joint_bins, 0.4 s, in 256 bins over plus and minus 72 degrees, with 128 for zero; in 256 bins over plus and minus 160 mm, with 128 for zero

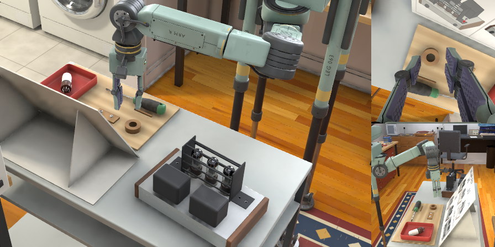R joints -21 112 80 99 71 96 -99, 651 -258 120, 8 3 -100, 31 -95 0, 38. Torso joints 608. Base. Camera 1632 356 1037, -69 -32 -65, -45 89 4

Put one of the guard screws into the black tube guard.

143 124 138 122 127 121 81 81 128 128 128 128
